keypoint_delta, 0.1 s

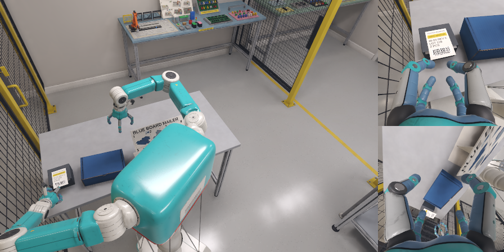R -325 999 926, -12 99 8, 11 10 -99, 100, tips 0 -57 123, 57 0 123, 0 57 123, -57 0 123. L -642 1215 610, -16 62 77, 61 -55 57, 36, tips 0 24 123, 25 0 123, 0 -25 123, -24 0 123. Base. Camera 2185, 4 74 68, 100 -5 0

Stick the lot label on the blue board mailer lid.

R500500500499500505500501496t500500500i500500500m500500500r500500500 L498515510500501501500501501i500500500m500500500r500500500 B500500500
